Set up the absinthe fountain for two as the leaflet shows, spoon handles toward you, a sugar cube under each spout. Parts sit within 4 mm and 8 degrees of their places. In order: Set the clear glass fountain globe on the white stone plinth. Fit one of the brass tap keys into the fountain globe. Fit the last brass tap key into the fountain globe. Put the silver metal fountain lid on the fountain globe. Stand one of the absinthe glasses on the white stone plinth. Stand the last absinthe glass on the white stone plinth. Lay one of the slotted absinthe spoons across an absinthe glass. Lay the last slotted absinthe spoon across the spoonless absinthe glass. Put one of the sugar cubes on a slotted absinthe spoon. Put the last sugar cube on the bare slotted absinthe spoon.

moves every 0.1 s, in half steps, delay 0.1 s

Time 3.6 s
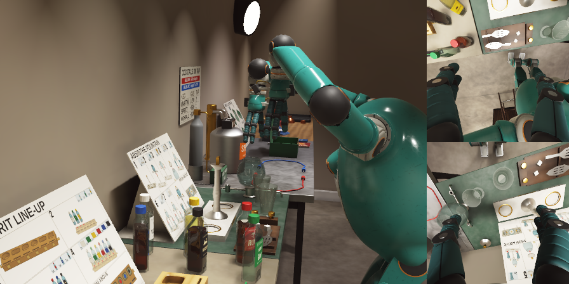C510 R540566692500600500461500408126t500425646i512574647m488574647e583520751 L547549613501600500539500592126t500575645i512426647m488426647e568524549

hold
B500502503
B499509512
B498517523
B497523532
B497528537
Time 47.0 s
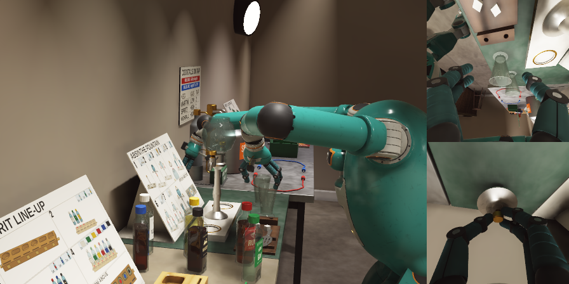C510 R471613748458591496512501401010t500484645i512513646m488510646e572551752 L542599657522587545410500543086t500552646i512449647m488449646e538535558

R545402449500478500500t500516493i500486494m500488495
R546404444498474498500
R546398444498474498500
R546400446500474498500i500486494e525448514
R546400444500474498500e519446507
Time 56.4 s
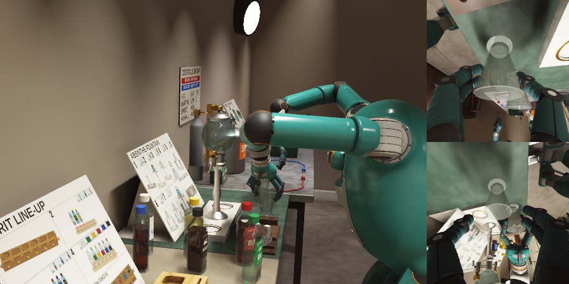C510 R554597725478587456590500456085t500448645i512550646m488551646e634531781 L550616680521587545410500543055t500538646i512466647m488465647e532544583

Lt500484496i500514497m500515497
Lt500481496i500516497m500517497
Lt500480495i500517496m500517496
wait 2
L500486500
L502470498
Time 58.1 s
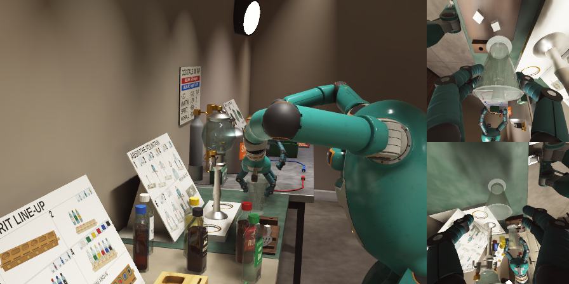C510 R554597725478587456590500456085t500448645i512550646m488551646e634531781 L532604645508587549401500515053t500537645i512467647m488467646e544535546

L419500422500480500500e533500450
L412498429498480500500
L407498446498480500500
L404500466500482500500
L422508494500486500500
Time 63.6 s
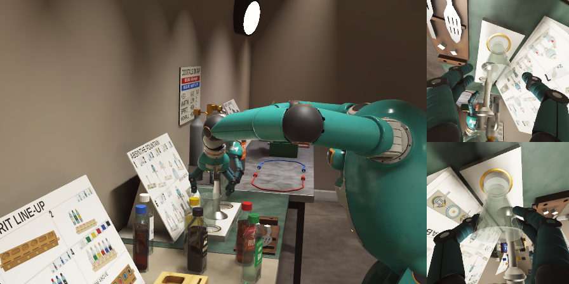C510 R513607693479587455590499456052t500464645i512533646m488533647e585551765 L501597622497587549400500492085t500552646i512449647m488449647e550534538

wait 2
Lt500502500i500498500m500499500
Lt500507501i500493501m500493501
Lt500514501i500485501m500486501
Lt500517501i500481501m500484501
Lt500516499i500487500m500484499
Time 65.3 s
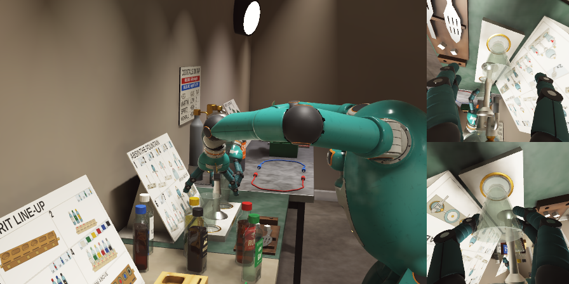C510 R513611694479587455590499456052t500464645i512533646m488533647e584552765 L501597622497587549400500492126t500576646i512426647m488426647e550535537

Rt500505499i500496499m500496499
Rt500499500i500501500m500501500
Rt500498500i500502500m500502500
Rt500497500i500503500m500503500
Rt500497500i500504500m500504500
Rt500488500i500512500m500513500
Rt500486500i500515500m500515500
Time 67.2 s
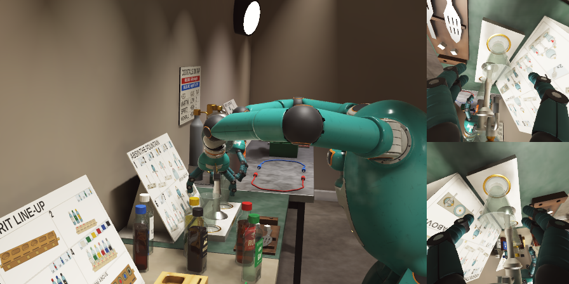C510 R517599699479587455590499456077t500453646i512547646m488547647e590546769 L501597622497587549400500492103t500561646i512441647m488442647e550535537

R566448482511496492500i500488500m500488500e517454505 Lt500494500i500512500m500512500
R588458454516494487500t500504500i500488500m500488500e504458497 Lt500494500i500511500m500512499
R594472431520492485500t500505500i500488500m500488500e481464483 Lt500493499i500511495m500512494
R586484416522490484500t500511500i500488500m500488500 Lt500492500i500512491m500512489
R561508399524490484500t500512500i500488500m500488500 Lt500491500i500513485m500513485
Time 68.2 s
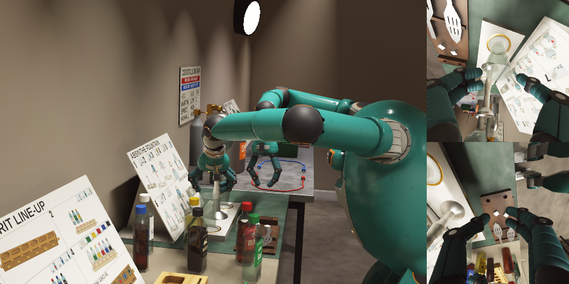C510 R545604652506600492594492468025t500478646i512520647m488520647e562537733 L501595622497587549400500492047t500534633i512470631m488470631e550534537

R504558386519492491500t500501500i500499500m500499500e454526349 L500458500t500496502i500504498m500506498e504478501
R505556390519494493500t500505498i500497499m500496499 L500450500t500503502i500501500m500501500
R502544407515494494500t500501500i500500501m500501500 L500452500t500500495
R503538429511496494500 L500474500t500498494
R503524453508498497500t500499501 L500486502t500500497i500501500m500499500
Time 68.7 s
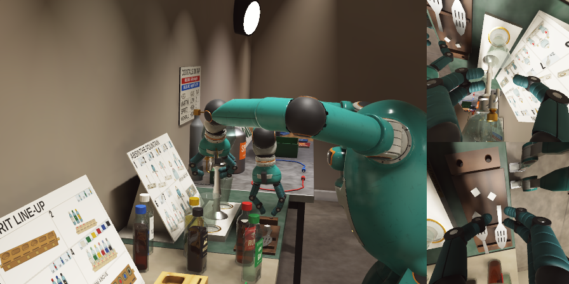C510 R547616628513599508595490471021t500481645i512519647m488518646e555545696 L501586622497587549400500492043t500532631i512471631m488472630e552530538

R500510476504498499500 Lt500497499i500504499m500504499
R499504492 Li500501500m500501500
Lt500494497i500503499m500502499
Lt500500499i500498501m500497501
R500500500 Lt500501500
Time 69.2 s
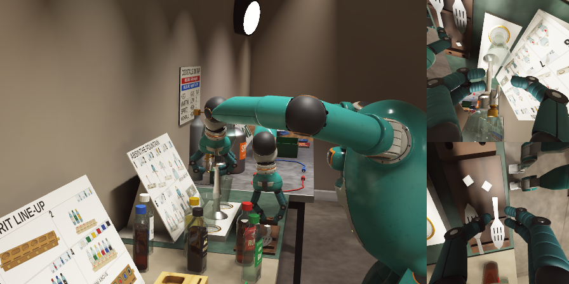C510 R547618625513599510595490472022t500480645i512519647m488519646e556547691 L501585623497587549400500492038t500528629i512473630m488473630e552529538

hold
Lm500499500
Li500499500
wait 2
R500516502
R500532502
R500546502
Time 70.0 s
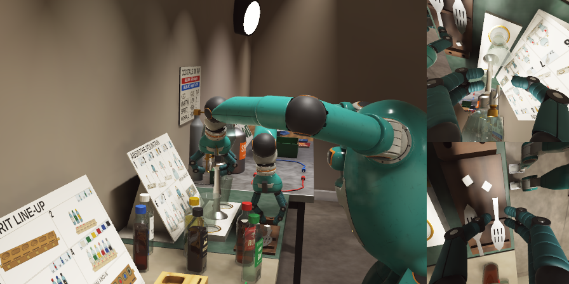C510 R547621625513599510595490472022t500480645i512519647m488519646e556549691 L501585623497587549400500492042t500530630i512471631m488471631e552529538

R500550502502500502500e501520494
R502538502
R502522500
R500510500
hold
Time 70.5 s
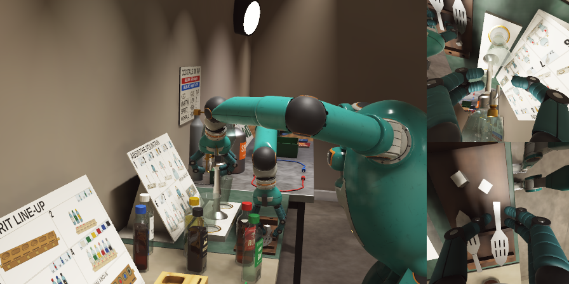C510 R547629626512599511595491471021t500481645i512519647m488519646e556552690 L501585623497587549400500492042t500530630i512471631m488471631e552529538

Rt500503500i500495499m500497500
Rt500504500i500494499m500496500
Rm500496500
Rt500504500i500495500m500496500
Rt500504500i500496500m500496500
Ri500496500m500496500
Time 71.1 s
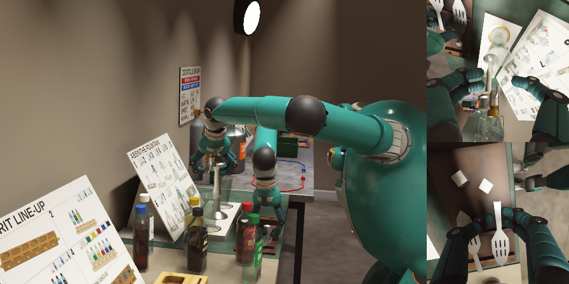C510 R547629626512599511595492471012t500485645i512513646m488515646e556552690 L501585623497587549400500492042t500530630i512471631m488471631e552530538

Rt500504500i500495500m500496500
Rt500499500i500501500m500496500
Ri500501500m500495500
Rt500503499i500496499m500497499
Rt500511496i500490497m500493497
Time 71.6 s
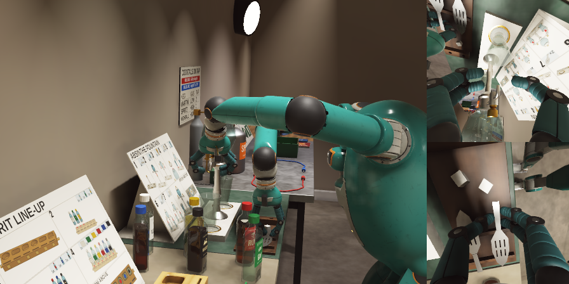C510 R547629626512599510595491471009t500485645i512512647m488510647e556552690 L501585623497587549400500492042t500530630i512471631m488471631e552530538

Rt500518492i500486494m500489494
Rt500518492i500487494m500489494
Ri500486494m500488495
hold
Rm500488495
hold
R500500500
R500490500
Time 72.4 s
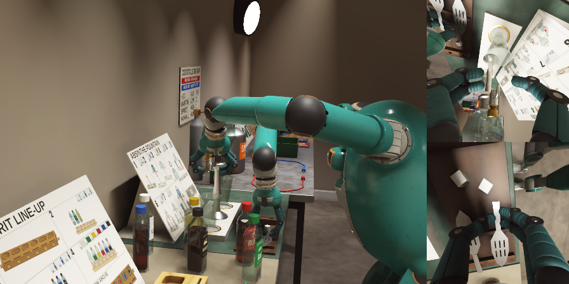C510 R547629626512599511595491472005t500488644i512510647m488510646e556553690 L501585623497587549400500492042t500530630i512471631m488471631e552530538

R500476502
R502464514498508500500
R505460530498518500500 L502502500
R505462546498528500500 L510508498498502500500
R507468556498536500500e500472567 L524518496494504499500
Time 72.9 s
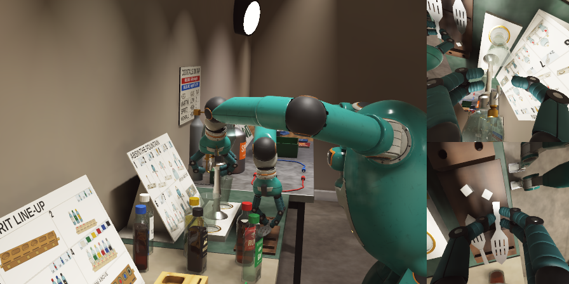C510 R548620633513599507590491456005t500488644i512510647m488510646e555547699 L502586622497588548400500493042t500530630i512471631m488471631e552530537

R509472559500538500500e503472570 L543530491486508498500
R509472559500538500500e507476572 L561542488482512499500
R509472559498538498500e509480573 L579558486477516497500
R507468560498538500500e515474573 L587564484473518498500
R510474561500538500500e519478572 L579582488469518499500
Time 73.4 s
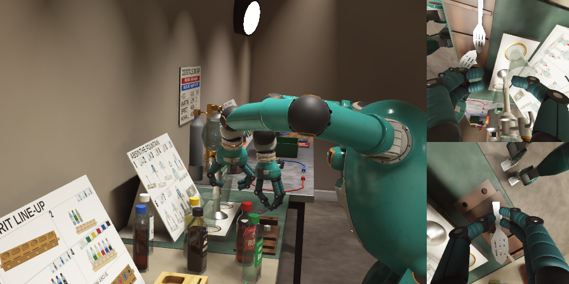C510 R550612650514599501568491427005t500488644i512510647m488510646e557540719 L522601618504596529400502507042t500530630i512471631m488471631e553529536

R509472559500538500500e523478569 L559590491472518500500
R508474562500538500500e527476571 L536590494476516500500
R508472562500538500500 L516576498480514501500
R509470559500538500500 L508554501486508500500
R509470559500538502500 L504532501492504501500
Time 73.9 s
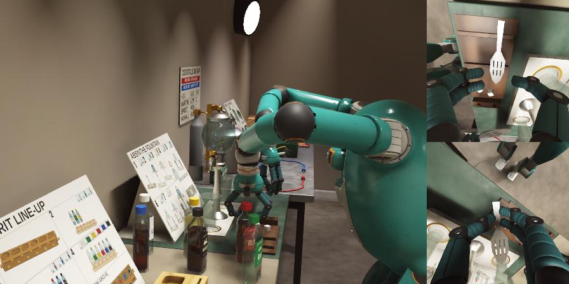C510 R552604667512599495536491407005t500488644i512510647m488510646e565534738 L530621617506599510402504518042t500530630i512471631m488471631e546535544

R503472558500538502500 L502514500
R499474557500538500500
R488478552500538500500
R475480550500538502500
R461484547500538502500e526486526
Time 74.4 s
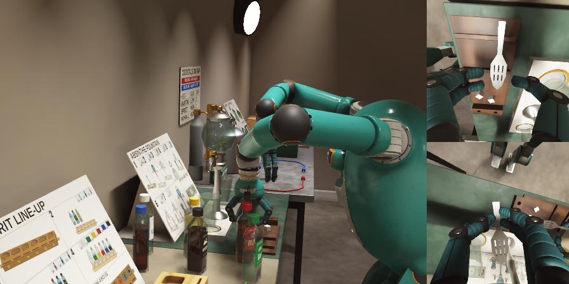C510 R549597681508599491501491400005t500488644i512510647m488510646e575530753 L530622617506599509402504519042t500530630i512471631m488471631e545536545

R452488542500536502500
R446494533500528502500
R445502527502520502500
R448510520502512500500
R453514513
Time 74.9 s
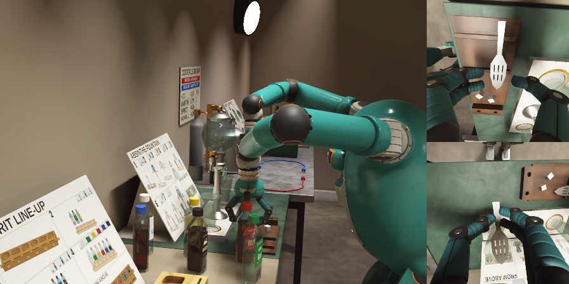C510 R534598689506599491480492402005t500488644i512510647m488510646e577530754 L530622617506599509402504519042t500530630i512471631m488471631e545536545

R465512508
R476506504
hold
R498500500500500502500
hold
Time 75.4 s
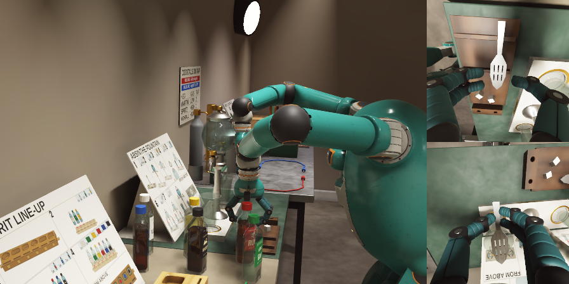C510 R530599690505599491480492402005t500488644i512510647m488510646e575532752 L530622617505599509402504519042t500530630i512471631m488471631e545536545

hold
R500500500
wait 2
R500506500498502498500 L500514498
R500514500 L500532498500502498500
R500516502498502498500 L500544498
R500510502e500498500 L502546498
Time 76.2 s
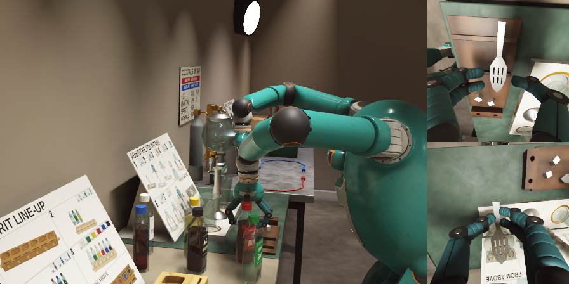C510 R530601690506599489479491403005t500488644i512510647m488510646e575534753 L530628617507599509402505520042t500530630i512471631m488471631e544539546

R500506500 L502534498
R500504498 L500520500
R500504500 L498508500
Rt500515493i500485493
hold
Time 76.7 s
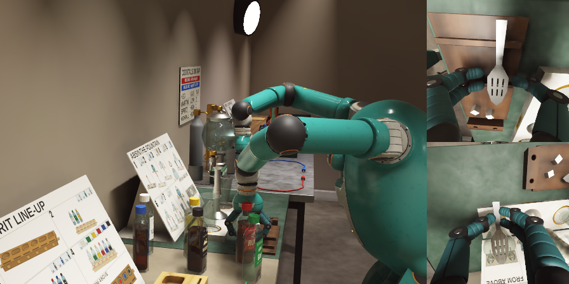C510 R530602690506599489479491403005t500488644i512510647m488510646e574533753 L530633616506599509402505520042t500530630i512471631m488471630e543542546

hold
Rt500508497i500493497m500494497 Lt500491500i500509500m500508501
Rt500501500i500500501m500500501 L500502500t500487500i500512500m500511501
Rt500499500i500502500m500502500 Li500512500m500511501
Rt500497500i500503500m500503500 Lt500492500i500506500
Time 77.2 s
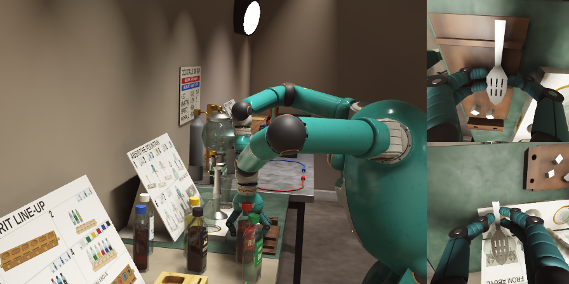C510 R530602690506599489479491403008t500486645i512511647m488511647e574533753 L530633616507599509402505520027t500522630i512480631m488477631e543542546

Rt500496499i500503499m500503499 Lt500504499i500500499m500501499
Rt500495500i500507500m500506500 Lt500502498i500502498m500503498
R500500500i500506500 Lt500502497
Rt500498501i500504500 Lt500498498i500504499m500504499
Lt500497499i500503500
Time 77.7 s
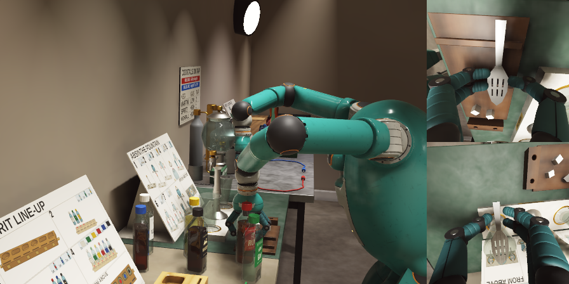C510 R530602690506599489479491403019t500481645i512518647m488517647e574533753 L530633616507599509402505520027t500524628i512482630m488478630e543542546

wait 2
R504492499 L500488500
R510482498502502498500 L503474504500498500500
R521472495 L511472521498488502500i500502499m500504499
R533468493 L522476539496478503500t500497499e485484533
R541472492 L531484556496472501500e477488548
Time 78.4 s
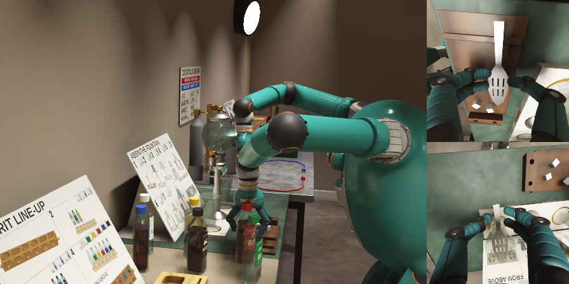C510 R535597689507599490478492403020t500481645i512518647m488518647e576530754 L532628621505600508401504511026t500523629i512482631m488479630e542539549

R543482491 L534490562496468501500i500503499e474496557
R533490493 L536494563494468501500e473500561
R519494495 L536494561494466501500e474500569
L536494563496466501500
R502500500 L536494563496466501500
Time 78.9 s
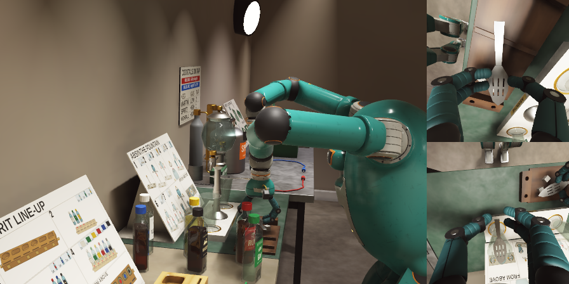C510 R542594687507599490478492403020t500481645i512518647m488518647e579528756 L542626638502600504402503479025t500523629i512483631m488479630e535539567

L534492563496466501500
L534494562494466501500
L536496559496468499500
L533500556496470499500
L519510533498482498500
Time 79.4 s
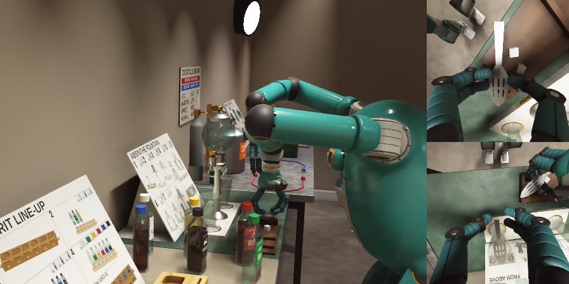C510 R542594687507599490478492403020t500481645i512518647m488518647e579528756 L551625655501600500413501450025t500523629i512483631m488479630e532540587

L506518511500494500500
L500516500e501502506
Le501496504
hold
L502500500
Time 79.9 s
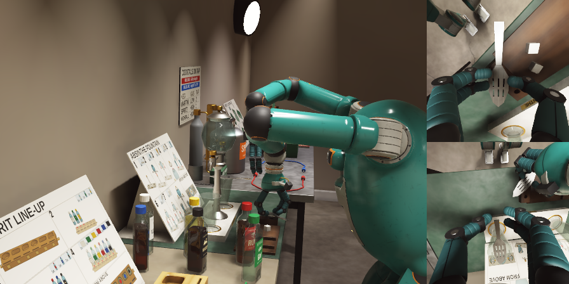C510 R542594687507599490478492403020t500481645i512518647m488518647e579528756 L552627656501600499415500448025t500523629i512483631m488479630e532541590

R500498500
hold
hold
L500504500504502499500
L502508498506506499500
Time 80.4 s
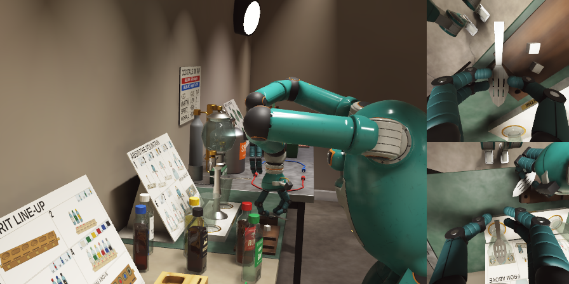C510 R542594687507599490478492403020t500481645i512518647m488518647e579528756 L552628656501600501414501448025t500523629i512483631m488479630e532542589

L502510498506506499500
L502510498506506499500
L500508500
L500506500t500497500i500502499
L500504500t500499500i500501500m500501500
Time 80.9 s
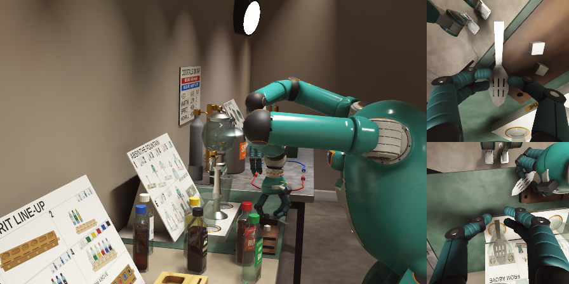C510 R542594687507599490478492403020t500481645i512518647m488518647e579528756 L552630656502600504412504452025t500523630i512483631m488479630e532544587

Lt500501500i500499500m500499500
Lt500503500i500498500m500498500
Lt500504500i500496500m500496500
Lt500506501i500495500m500495500
Lt500506501i500492500
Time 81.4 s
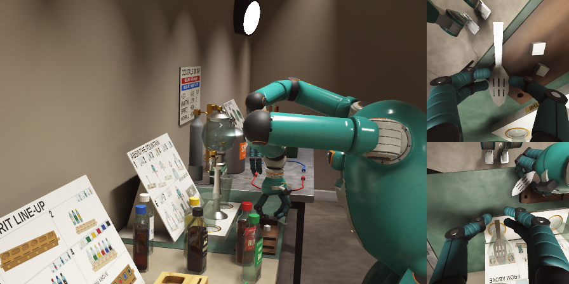C510 R542594687507599490478492403020t500481645i512518647m488518647e579528756 L552630656502600504412504452031t500526629i512480631m488476630e532544587

hold
hold
hold
Lt500501500
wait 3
L500488500t500499500
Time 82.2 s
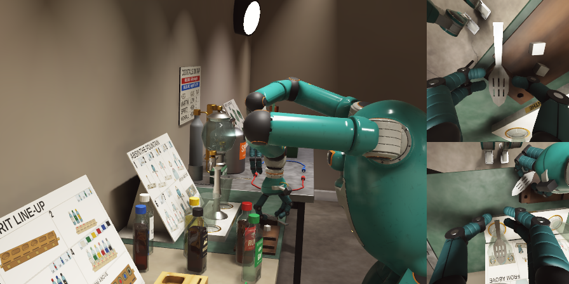C510 R542594687507599490478492403020t500481645i512518647m488518647e579528756 L552630656502600504412504452040t500530629i512474631m488474630e532544587

L502474498
L508462487497498496500t500497500
L514454474495496493500
L520456462493496491500
L522464458493494491500
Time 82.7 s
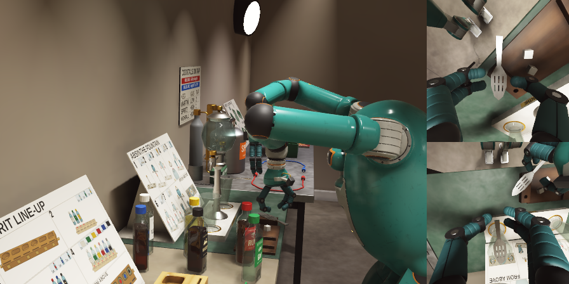C510 R542594687507599490478492403020t500481645i512518647m488518647e579528756 L555620650506600501414506450037t500528629i512474631m488474630e533537582

L517476467495496493500
L511486480495498495500
L505494491497498496500
hold
hold
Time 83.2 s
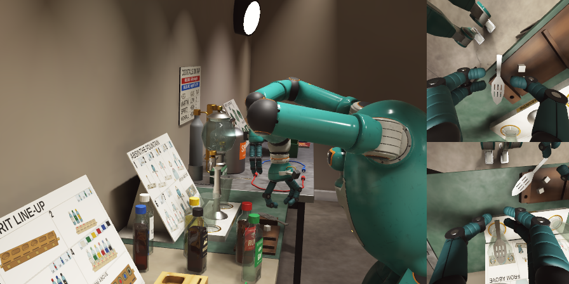C510 R542594687507599490478492403020t500481645i512518647m488518647e579528756 L558616645510599499415508447037t500528629i512474631m488474630e533535578

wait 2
Lt500502502i500498501m500498502
Lt500510510i500488510m500488511
Lt500527517i500471516m500471517
Lt500538514i500463514m500463514
Lt500536507i500468507m500468507
hold
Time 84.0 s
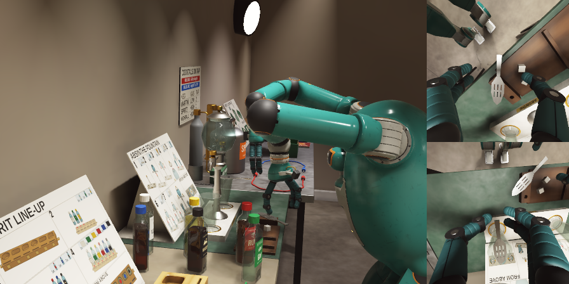C510 R542594687507599490478492403020t500481645i512518647m488518647e579528756 L558616645510599499415508447109t500563647i512437648m488437648e533535578

Lt500512499i500489499m500489499
Lm500494499
hold
Lt500491500i500509500m500508500
Lt500488500i500512500m500512500
Li500511500m500511500
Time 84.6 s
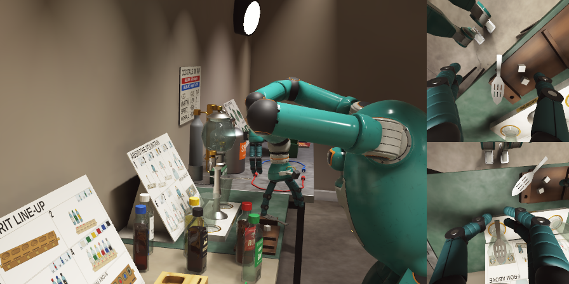C510 R542594687507599490478492403020t500481645i512518647m488518647e579528756 L558616645510599499415508447112t500566646i512436647m488436647e533535578

Lt500491499i500510499m500510499
Lt500493500i500511500m500510500
Lt500494500i500511500m500511500
Lt500494500i500512500m500511500
Lt500493500i500512500m500511500
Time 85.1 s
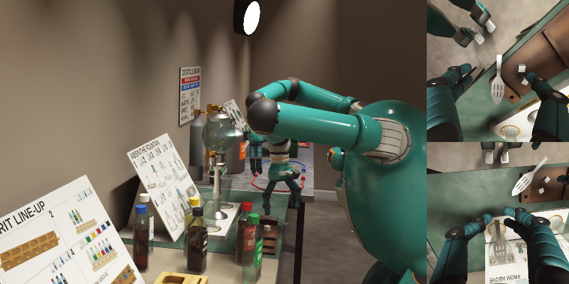C510 R542594687507599490478492403020t500481645i512518647m488518647e579528756 L558616645510599499415508447090t500557646i512450647m488449647e533535578

Lt500493500i500512500m500511500
Lt500492500i500512500m500511500
Lt500492500i500512500m500512500
Lt500491500i500512500m500512500
Lt500491500i500512500m500512500
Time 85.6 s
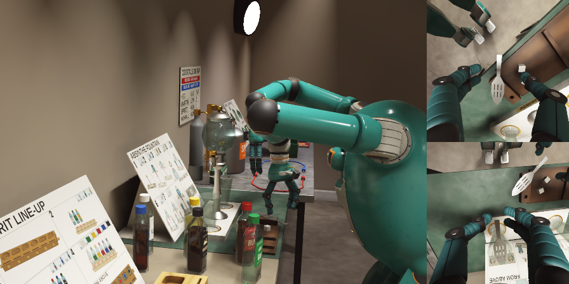C510 R542594687507599490478492403020t500481645i512518647m488518647e579528756 L558616645510599499415508447059t500544646i512469647m488467647e533535578

Lt500491500i500512500m500512500
Lt500489500i500511500m500512500
Lt500488500i500505500m500506500
Lt500487500i500504500m500506500
Lt500487500
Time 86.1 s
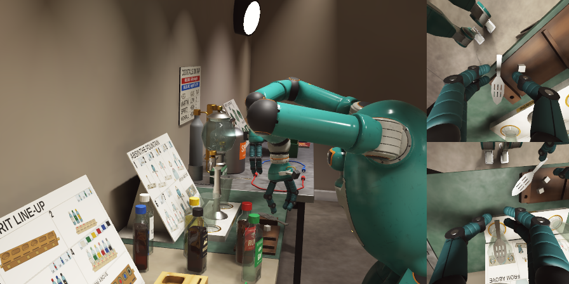C510 R542594687507599490478492403020t500481645i512518647m488518647e579528756 L558616645510599499415508447034t500530646i512479647m488479647e533535578

Lt500497499i500504499m500504499
Lt500495498i500505498m500506498
Lt500497500i500500499m500500499
Lt500496500i500498500m500499500
Li500497501
hold
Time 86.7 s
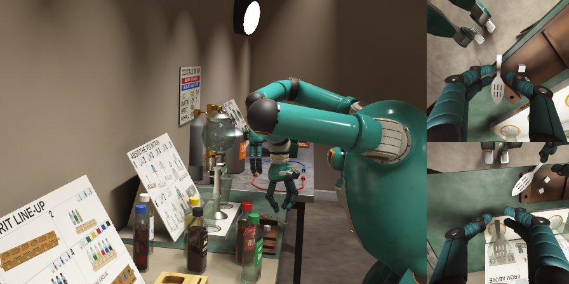C510 R542594687507599490478492403020t500481645i512518647m488518647e579528756 L558616645510599499415508447022t500521645i512481646m488482646e533535578

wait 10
L502516500
L502532502500498500500
L500544502
L500548500500498500500e498524510
L500536500
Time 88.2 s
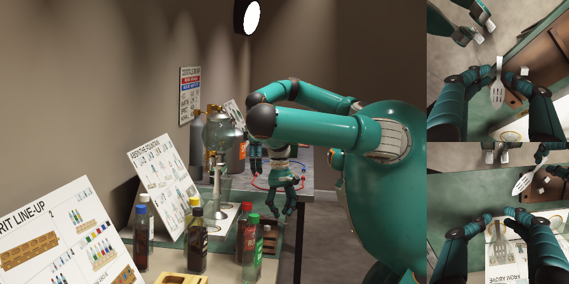C510 R542594687507599490478492403020t500481645i512518647m488518647e579528756 L558624646510599498416508446022t500521645i512481646m488482646e532541580

L500522500
hold
hold
L500500500t500496500i500504500m500503500
Lt500495500m500504500
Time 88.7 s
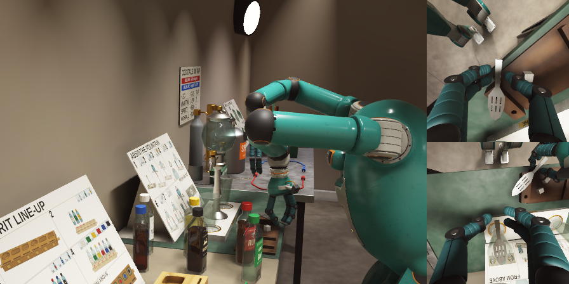C510 R542594687507599490478492403020t500481645i512518647m488518647e579527756 L558628646510599499416508446021t500520645i512481646m488482646e532542580

Li500505500
Lt500495500i500505500m500504500
Lt500495500i500505500m500504500
Lt500495500i500505500m500504500
Lt500495500i500505500m500504500
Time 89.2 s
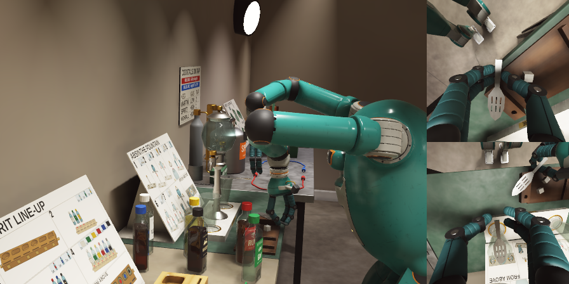C510 R542594687507599490478492403020t500481645i512518647m488518647e579527756 L558628646510599499416508446008t500513646i512487647m488488646e532542580

Lt500501500i500500499m500504500
Lt500496498i500503498m500502499
Lt500489495i500508496m500507497
Lt500482491i500513495m500511495
Lt500481491i500514495m500512495
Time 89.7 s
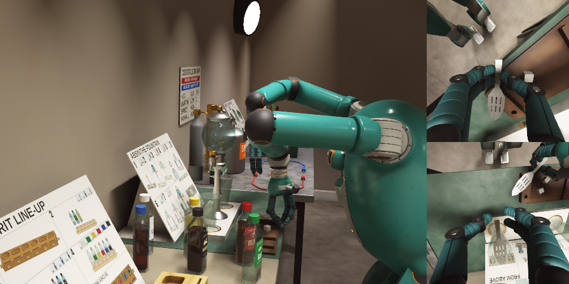C510 R542594687507599490478492403020t500481645i512518647m488518647e579527756 L558628646510599499416508446006t500511645i512488646m488489646e532542580

Lt500483491m500513494
Li500514494
Lt500484492
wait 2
L500484500
L498468498500498500500
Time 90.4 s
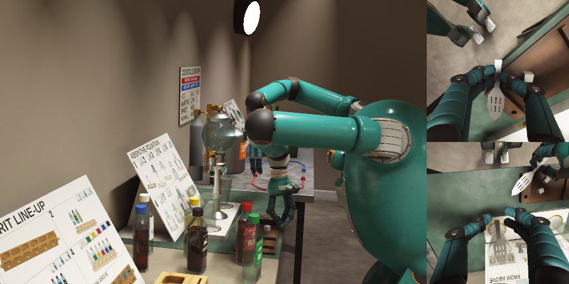C510 R542594687507599490478492403020t500481645i512518647m488518647e579528756 L558627646510599499416508446005t500511645i512489646m488489646e532541580

L491454493500490500500
L482444489500482500500
L471436480500472500500
L462432476500464500500
L460430474500460500500
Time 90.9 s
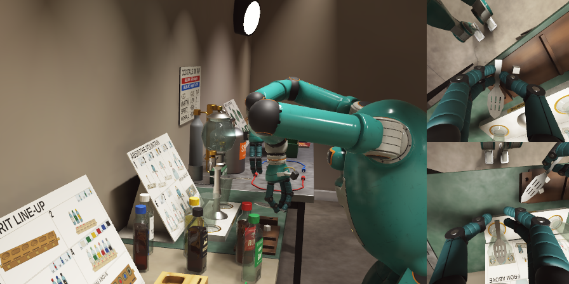C510 R542594687507599490478492403020t500481645i512518647m488518647e579527756 L553613642510599500427508432005t500511645i512489646m488489646e535532570

L459432472500458500500e523458454
L455442471500458500500e523464456
L450454467500460500500
L443470460500460500500
L435484460500460500500
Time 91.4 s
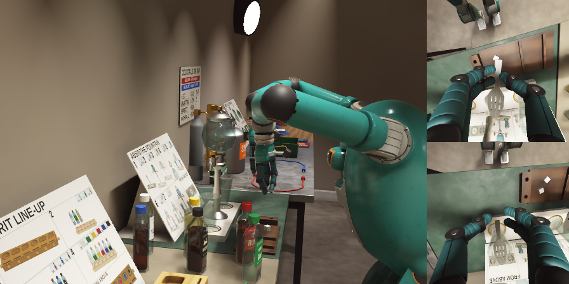C510 R542594687507599490478492403020t500481645i512518647m488518647e579528756 L541597634509599505458508409005t500511645i512489646m488489646e542524557

L434498466498466500500
L435506476498474500500
L438510489500484500500
L446514502
L459512506
